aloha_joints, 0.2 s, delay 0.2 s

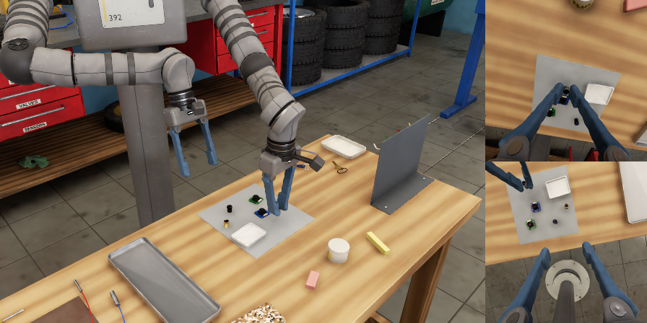R joints 73 10 -94 97 84 -93 96, 504 83 832, 29 12 -95, 37 -93 0, 70. L joints 49 12 -26 55 70 -122 83, 657 241 771, -1 0 -100, 47 -89 0, 12. Camera 1438 -107 1414, -81 27 -52, 32 95 0
[0.858, 0.212, -0.455, 0.960, 1.213, -2.129, 1.454, 0.10, 1.272, 0.179, -1.637, 1.686, 1.459, -1.630, 1.681, 0.57]

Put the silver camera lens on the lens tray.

[0.983, 0.052, -0.532, 0.682, 1.089, -1.930, 1.391, 0.00, 1.271, 0.180, -1.637, 1.687, 1.458, -1.629, 1.680, 0.57]
